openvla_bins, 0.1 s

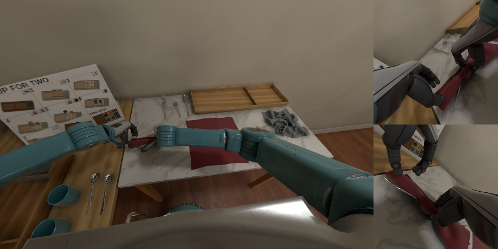R -136 81 625, -12 62 78, -33 -76 56, 2, tips 14 39 123, 21 55 125, 4 56 125. L -250 65 579, 12 59 80, -8 81 -59, 30, tips 15 -24 124, 21 -69 125, 4 -69 125. Base. Camera 1402, 0 -61 -79

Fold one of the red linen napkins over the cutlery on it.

128 128 128 128 128 128 13 127 124 128 128 131 128 128 130 128 128 128 128 128 128 128 80 128 128 128 128 128 128 128 128 128 128 128 128
